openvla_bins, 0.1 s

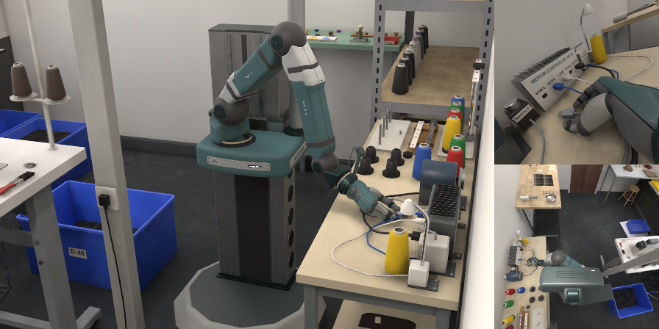R 398 129 1681, 89 43 13, -9 47 -88, 18, tips 15 23 124, 16 70 125, 7 43 74. Base. Camera 1612, -4 -91 -41

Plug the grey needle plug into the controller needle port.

128 128 128 128 128 128 38 128 132 128 128 125 128 128 128 128 128 128 128
